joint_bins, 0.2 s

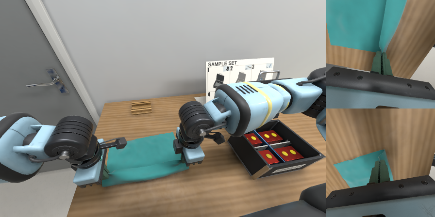R joints 125 38 -105 128 -90 78 -2, 378 -130 64, 0 1 -100, -100 -1 0, 2. L joints 113 42 -91 129 -95 89 -3, 377 145 64, 0 -1 -100, -100 0 0, 2. Torso joints 407. Base. Head -11 41. Camera 196 -16 481, 74 -14 -65, -19 -98 0

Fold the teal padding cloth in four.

131 122 129 100 139 129 100 0 131 124 132 103 134 130 111 0 129 128 128 128 128 128
